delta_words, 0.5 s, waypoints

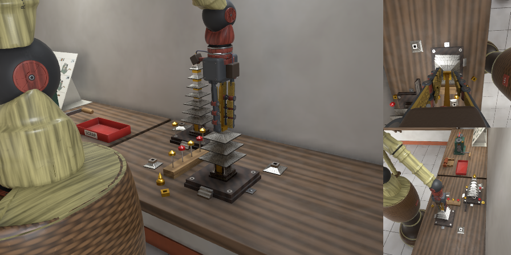R 65 328 901, 0 100 1, -62 1 -78, 32. Base. Camera 514, -2 35 94, 100 5 0

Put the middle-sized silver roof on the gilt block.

R left 106 up 68 away 139 tipnear 4 ccw 5 tipright 5 open 3
